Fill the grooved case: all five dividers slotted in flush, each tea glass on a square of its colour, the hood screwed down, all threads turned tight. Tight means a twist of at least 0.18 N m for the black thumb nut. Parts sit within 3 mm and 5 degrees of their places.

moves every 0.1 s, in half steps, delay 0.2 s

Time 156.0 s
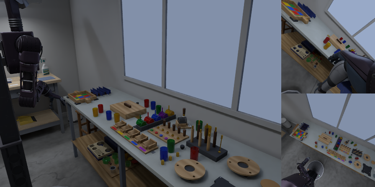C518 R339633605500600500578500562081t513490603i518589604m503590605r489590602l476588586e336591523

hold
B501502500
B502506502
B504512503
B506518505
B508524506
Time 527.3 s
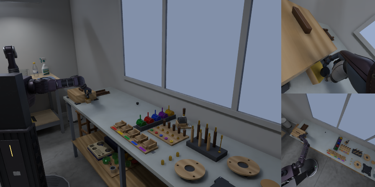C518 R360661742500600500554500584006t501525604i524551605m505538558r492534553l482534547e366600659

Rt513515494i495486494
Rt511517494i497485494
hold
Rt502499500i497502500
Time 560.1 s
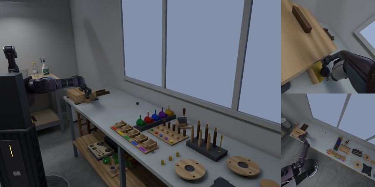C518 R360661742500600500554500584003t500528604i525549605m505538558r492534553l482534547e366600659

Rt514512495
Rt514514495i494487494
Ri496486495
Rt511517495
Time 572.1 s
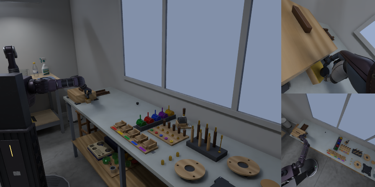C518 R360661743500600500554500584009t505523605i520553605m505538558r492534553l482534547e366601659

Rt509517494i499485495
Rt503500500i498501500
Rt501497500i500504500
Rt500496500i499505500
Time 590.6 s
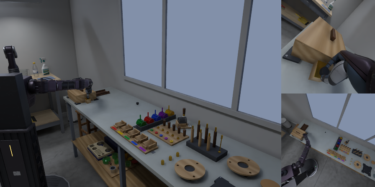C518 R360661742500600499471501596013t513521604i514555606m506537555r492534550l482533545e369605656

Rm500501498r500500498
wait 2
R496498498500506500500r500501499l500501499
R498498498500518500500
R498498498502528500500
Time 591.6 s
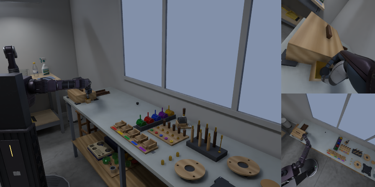C518 R360662742500600499493501600013t510521604i514554605m506538553r492535548l482535543e370603655

R498498498500534500500t507515496i501485495r500501500
R498498498500534500500
R500498498500530500500
R498498498500500500500t510515496
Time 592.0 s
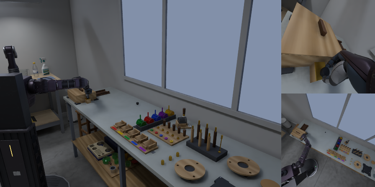C518 R360662742500600499516501599012t507521604i515554605m506538553r491536547l482535543e370602655

Rt512515496
hold
hold
Rt512516496i500486495
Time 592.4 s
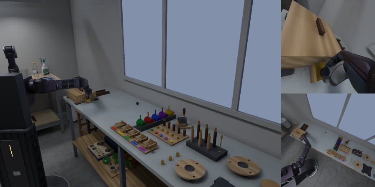C518 R360662742500600499515501599012t508521604i515554605m506538553r492536547l482535543e370602655

R498498498500500500500t512515496
Rt506507499i500493498
Rt500499500i501500500
Rt500498500i501502500
Rt500496500i501504500
Ri500504500
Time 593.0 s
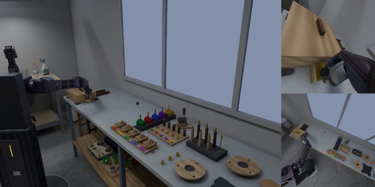C518 R360662742500600499515501599014t507520604i514555605m506538553r492536547l482535543e370602655

hold
Rt502500500i499503500m500499504r500500501l500500501
Rt504500500i499502500m500500505r500498505l500498505
Rm500500505r500499504l500499503
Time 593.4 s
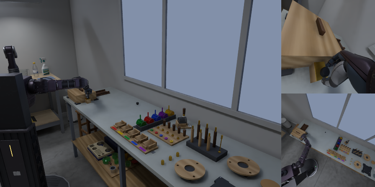C518 R360662742500600499515501599019t508517604i514560605m506537553r492536547l482535543e370602655

Rt503501501i499501500m499500505
Rm499500504r500499503l501499502
Rm500499504l501499503
Rt501500500m500500502r500499503
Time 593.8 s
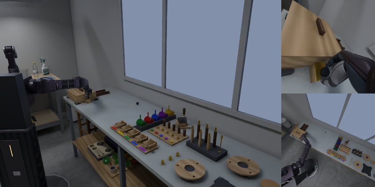C518 R360662742500600499515501599019t511517605i513561605m505537560r492535552l482533547e370602655

R498498498500498500500
R498498498500486500500l500500501
R498498498500474500500r500500501
R500498498500470500500
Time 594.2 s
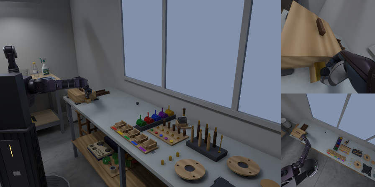C518 R360662742500600499512501599019t512517605i513561605m505537562r492534555l482533549e370603655

hold
hold
hold
hold
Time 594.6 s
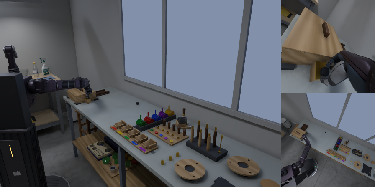C518 R360662742500600499498501600019t512517605i513561605m505537562r492534555l482533550e370603655

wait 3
Rt500505500i499495500
hold
Rt500505500i500495500
Rt501500500i500494500
Rt500499500i500494500
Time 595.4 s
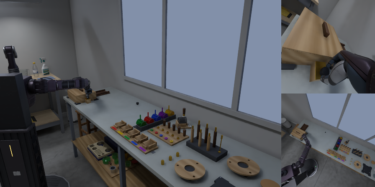C518 R360662742500600499499501600015t512520605i512557606m505537562r492534555l482533550e370603655

Rt500504499i500497499
Rt501510498i502492498m500500499r500500499l500500499
Rt501516496i502488495m500500497r500500497l501500498
Rt501518495i502485495
Rm500500497l501501498
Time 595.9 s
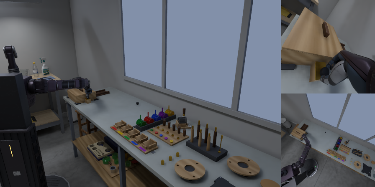C518 R360662742500600499499501600014t512520605i513555606m505537562r492534555l482533549e370603655

Rm500500497r500500498l501500498
Rt502517496r500500498
Rm500500497r500500498l500500498
hold
Rm500500498r500500498l500500498
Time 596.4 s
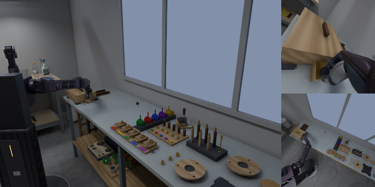C518 R360662742500600499499501600012t512521605i513555605m505537556r492533551l483533546e370603655

Rm500500498r500500498l500500498
hold
hold
Rm500501499r500501499l500501499
hold
hold
hold
Rr499501499l500501500
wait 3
R498498498500508500500
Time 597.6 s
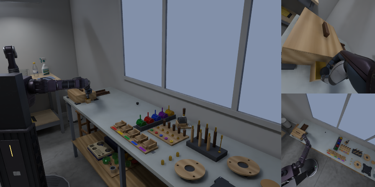C518 R360662742500600499499501600013t512521605i513555605m505538553r491535547l482535543e370603655

R498498498500518500500
R498498498502522498500
R498498498502524498500
R500498498500524500500
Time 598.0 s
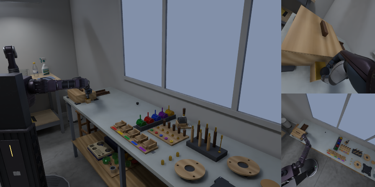C518 R360662742500600499506501600013t511521605i513555605m505538553r491535547l482535543e370603655

R498498500500524500500
R498498498500522500500
R498498498500522500500t506517495r500501500
R498498498500522500500
